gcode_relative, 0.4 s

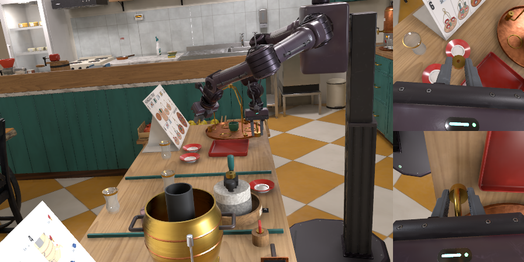R 349 -49 53, 1 0 -100, 97 24 1, 32. L 582 141 183, 50 -49 -71, -70 -72 0, 22. Base. Camera 88 1716 651, 29 -91 -30, -96 -28 -10

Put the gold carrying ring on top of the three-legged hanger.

T1 G91 G1 X12.7 Y-50.7 Z77.8 A0.1 B-0.2 C-0.9 S21.7
T2 G91 G1 X-47.7 Y-64.3 Z-34.4 A-0.4 B-0.1 C6.3 S13.3
